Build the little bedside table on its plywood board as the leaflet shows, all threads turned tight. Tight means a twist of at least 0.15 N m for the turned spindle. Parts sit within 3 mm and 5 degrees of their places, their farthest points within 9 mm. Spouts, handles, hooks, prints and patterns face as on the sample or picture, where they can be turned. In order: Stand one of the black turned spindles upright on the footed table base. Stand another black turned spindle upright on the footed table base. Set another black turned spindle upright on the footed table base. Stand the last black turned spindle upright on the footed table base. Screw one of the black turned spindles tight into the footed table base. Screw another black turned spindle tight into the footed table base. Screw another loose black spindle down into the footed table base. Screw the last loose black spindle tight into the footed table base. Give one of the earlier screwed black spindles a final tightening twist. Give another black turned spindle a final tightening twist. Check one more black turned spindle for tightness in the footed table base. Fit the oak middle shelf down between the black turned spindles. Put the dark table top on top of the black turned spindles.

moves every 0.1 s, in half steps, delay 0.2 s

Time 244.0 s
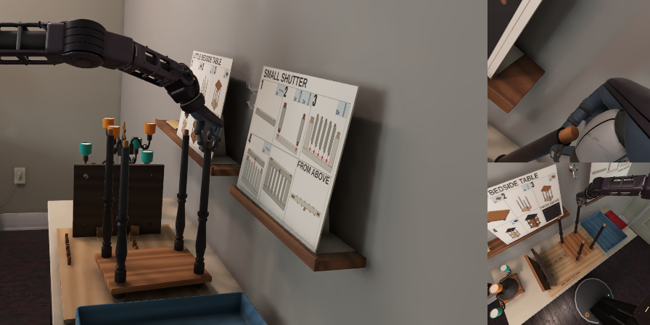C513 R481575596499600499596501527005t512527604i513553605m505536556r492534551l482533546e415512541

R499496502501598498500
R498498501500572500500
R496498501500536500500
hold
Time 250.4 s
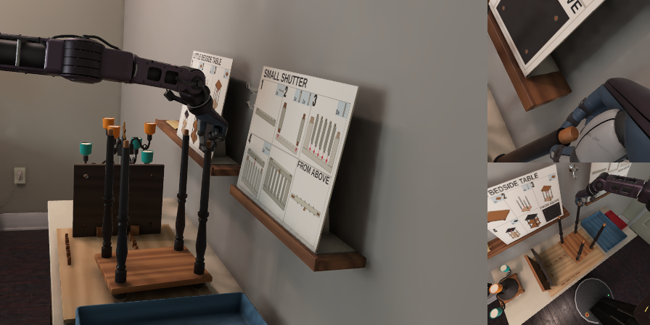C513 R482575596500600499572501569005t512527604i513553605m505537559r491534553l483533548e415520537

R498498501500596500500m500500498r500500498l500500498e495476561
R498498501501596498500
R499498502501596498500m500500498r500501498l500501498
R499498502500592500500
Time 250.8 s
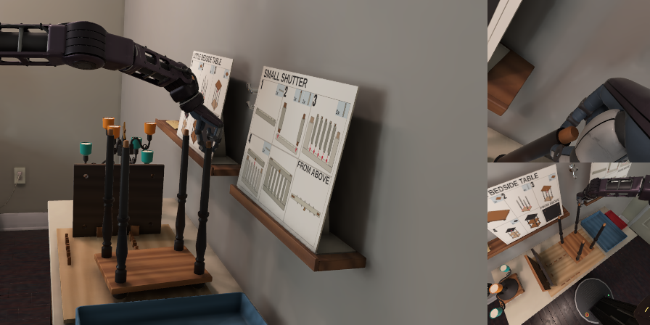C513 R481575596499600499599501512005t512527604i513553605m506537556r492534550l482533545e415513544

R498498501500566500500
Rt503513496i501490496m500501498r500501498l500501499
hold
hold
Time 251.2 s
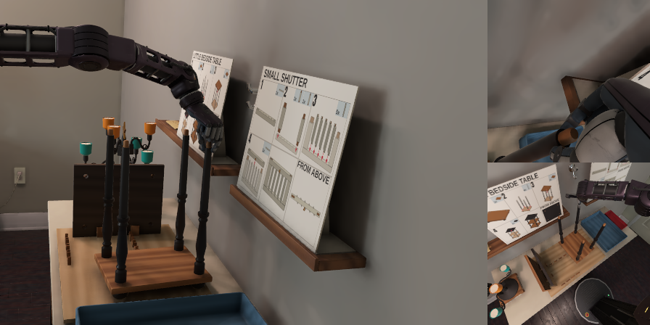C513 R482575596499600500590500456006t512526604i514552605m506537554r492535549l482534544e412516559

R498498501500500500500
R498498501
hold
Rt502508498i501494499
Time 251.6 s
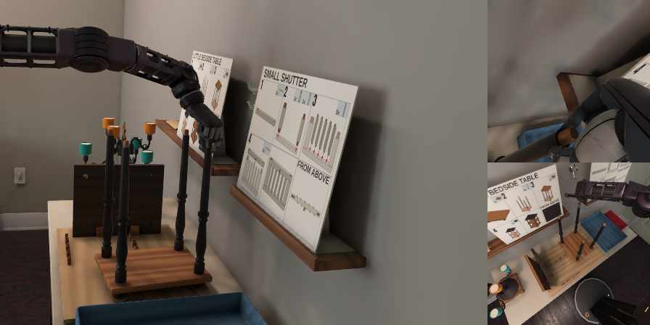C513 R482575596499600500588500453007t512526604i513552605m506538552r492535547l482535543e412517560

Rt500501500i500499500
R499498502500484500500t500498500i500502500
R499498502500452500500t500496500i500504500e510478449
R498500499500422500500
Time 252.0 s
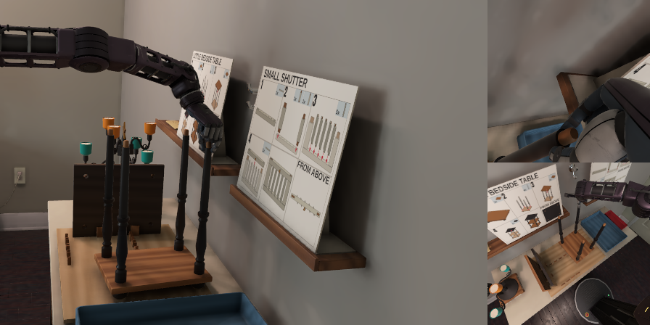C513 R482575596499600500588500453008t512525604i513553605m506538552r492535547l482535543e412517560

R496498499500408500500i500502500
R494498498500406500500
R496498501502406501500t501498500i500501500m500499504r500500503l500500502e504508433
R495500503502406501500i500502500m500499505r500499503l500499503
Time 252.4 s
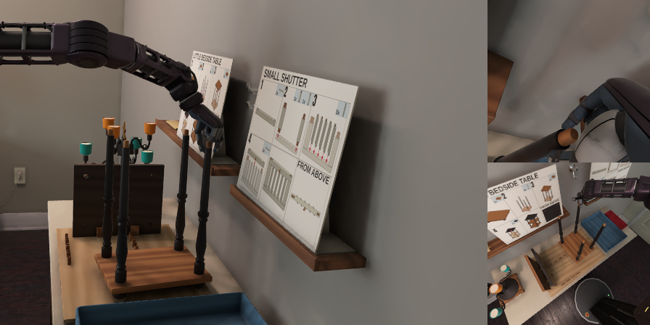C513 R482575596499600499600501502013t512521604i513556605m506538552r492535547l482535543e414513548

R497498503502408499500m500500505r500499506l501498505
R498498501501410498500t500505500i500497500m500499507r500499506l501498506
R498498499500408500500t500505500
R496500499500416500500l500500502
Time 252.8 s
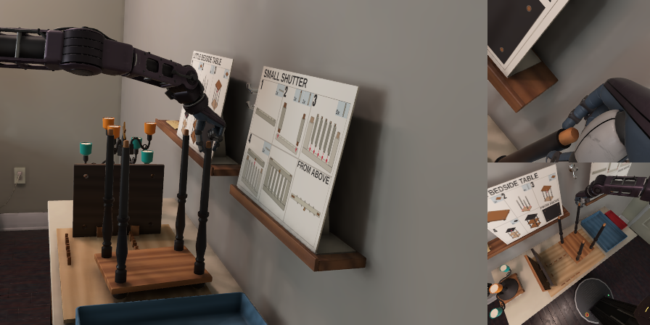C513 R482575596500600500580501560015t513520604i513558605m506537557r492534552l482533547e415517537

R495500503501446498500t500504500i500496500
R495500503501478498500i500501500
Rt500501500
Rt500504499i500496499
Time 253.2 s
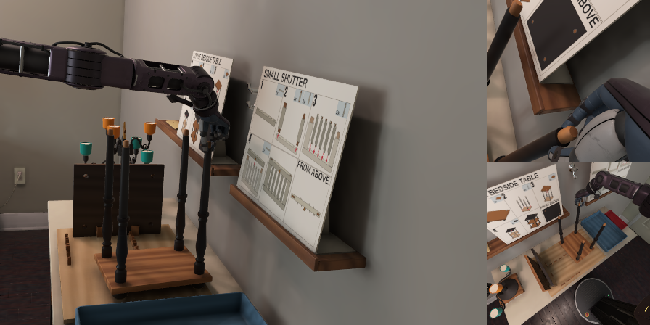C513 R482575596500600500545500589008t513525604i513554605m506536562r492534555l482533550e415525542

R496498501498502499500t501508497i501490497m500500498r500500498l500501498
R498500501498512499500t501512496i502486496m500500497l501500498
R498498501498542499500r500500498l501500498
R496498501500570500500m500500497r500500498l501500498e504460457
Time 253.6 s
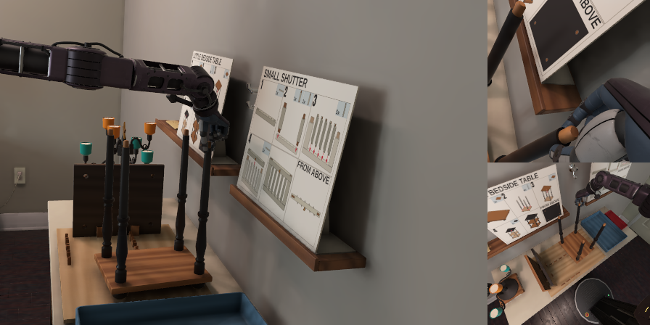C513 R482575596500600500546500589006t513527604i513554605m506536561r492534554l482533549e415526543

R496498501501586498500m500500497r500500498
R496498501502590499500i501489497r500500498l500500498
R497498503502590501500m500500497r500500498l500500498
R497498503502590501500e496466545
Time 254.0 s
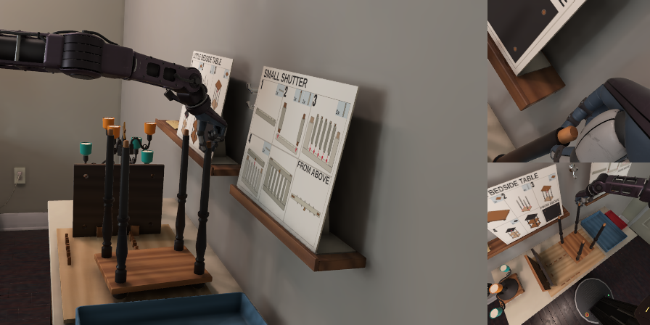C513 R482575595500600499580501560005t512527604i513553605m506536557r492534552l483533547e415519537

R499498502500590500500t503510497i502491497m500500497r500500498l500501498
R498498501500590500500t503512497i502489497r500500498
R499498502500590500500t503512496m500501498
R499498504500580500500t502508498i500493498m500501500
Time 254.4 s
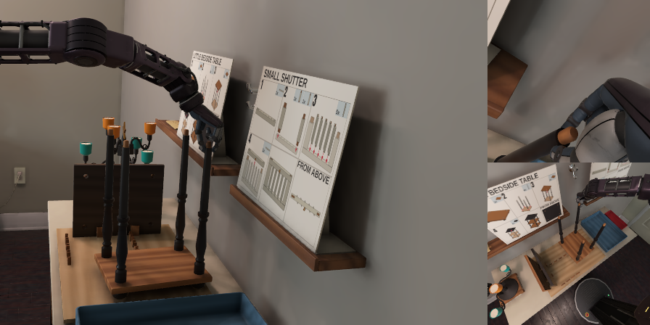C513 R482575596499600500600501504006t512526604i513552605m506536554r492534550l482534544e414512544

R497498503500548500500t501503499i500499499m500500501r500500501
R498498501500508500500t501500500i500503500l500500501
R498498499500462500500t501497500i500504500
R496498499500430500500t501497500i500504500
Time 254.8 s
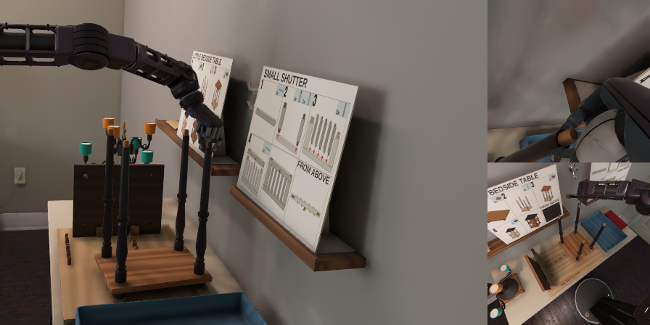C513 R482575596500600500593500462007t511525604i513552605m506537554r492534549l482534544e413515557

R496500501500414500500
R496500501502412501500
R495498503502410501500t501499500i500502500m500500504r500500502l500499502
R495498503502410501500t501498500m500500505r500500503
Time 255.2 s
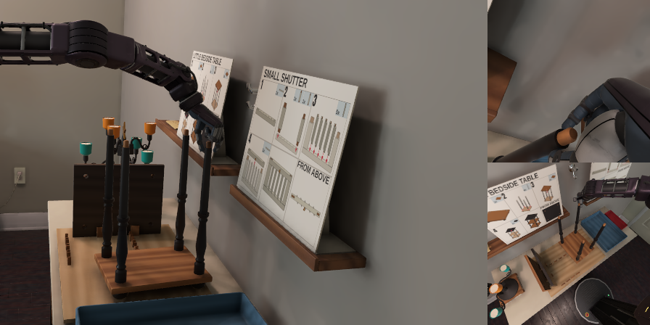C513 R482575596500600499600500506012t511522604i513557605m506537554r492534550l482534545e414513547

R496498501500412500500m499500505r500500503l501498503
R498498499500410500500t501505500i500497500m499500505r500500504l501500504
R498498499500408500500t500505500i499497500l500500503
R498500501501418498500
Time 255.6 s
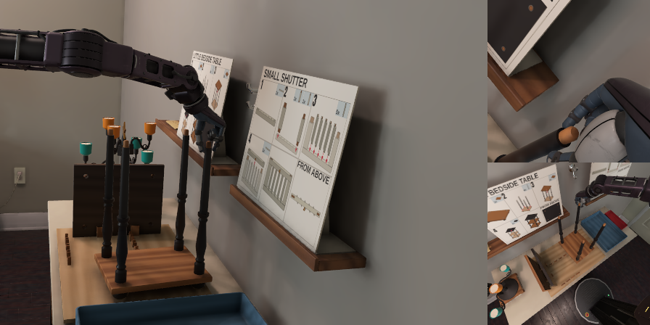C513 R482575596500600499579501561014t512520604i513558605m505536560r492534553l482532547e415518537

R495500503501450498500t500504500i500497500
hold
R496498501500498500500t500503500i500497500
Rt500501500i499500500
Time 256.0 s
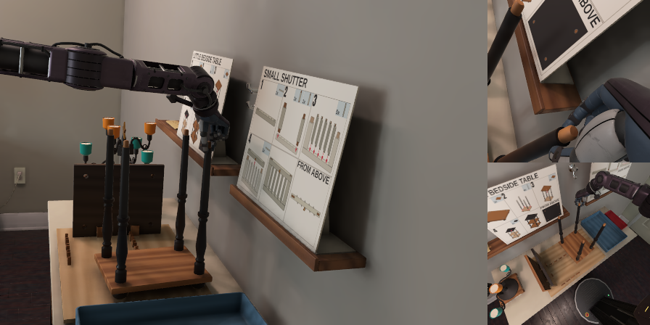C513 R482575596500600500545500589008t512526604i513555605m505536562r492534555l482533550e415526542

R496498501500502500500t501505499i501495499m500500499r500500499
R498498501498512499500t502509497i502490497m500500497r500500497l501500498
R498498501498542499500t502511497i502488497
R497498503500570500500t501512496m500500497e502460457
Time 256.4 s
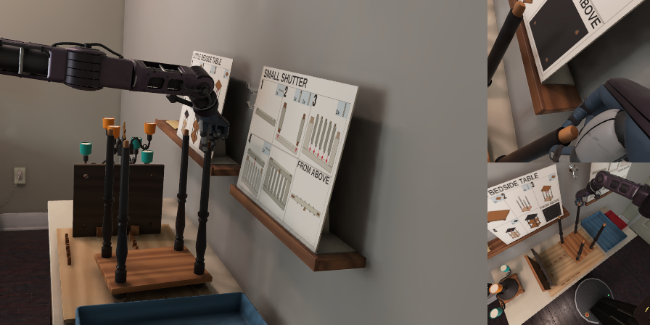C513 R482575596500600500546500589006t512527604i513555605m505536562r492534555l482533550e415526543

R496498501501584498500i501489497m500500497r500500498l501500498
R496498501501588498500t502513496r500500498
R497498503502590501500i501488496m500500497r500500498l500500498
R497498503502592501500r500500498l500500498
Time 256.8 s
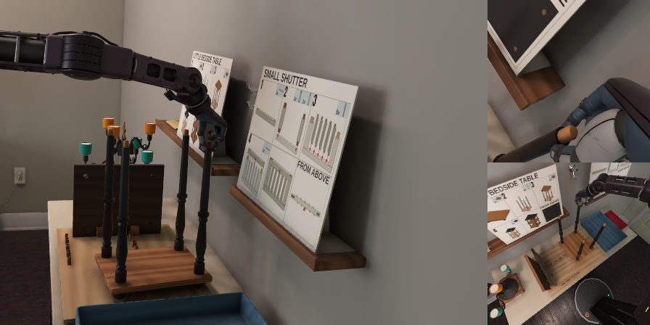C513 R482575595500600499580501560005t512527604i513553605m505536558r492534552l483533547e415520537

R499498504500592500500i502488496m500500497r500500498e494482559
R499498502501590498500
R499498502501590498500m500501498r499501498l500501498
R499498502500582500500
